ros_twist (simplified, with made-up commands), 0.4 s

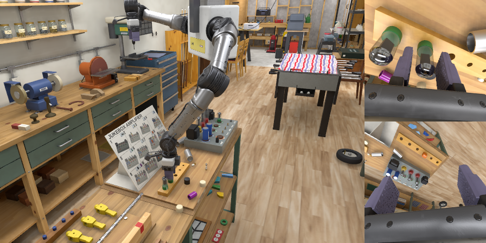R 415 -170 627, 0 0 -100, 0 -100 0, 94. L 427 445 77, 0 0 -100, -51 -86 0, 38. Base. Camera 735 1448 808, -32 -86 -41, -93 36 -2

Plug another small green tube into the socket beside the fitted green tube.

right_twist: {linear: {x: 0.000, y: 0.000, z: 0.000}, angular: {x: 0.00, y: 0.00, z: 0.00}}
right_gripper: {position: 0.094}
left_twist: {linear: {x: 0.000, y: 0.000, z: -0.001}, angular: {x: 0.00, y: 0.00, z: 0.00}}
left_gripper: {position: 0.000}
cmd_vel: {linear: {x: 0.000, y: 0.000}, angular: {z: 0.000}}
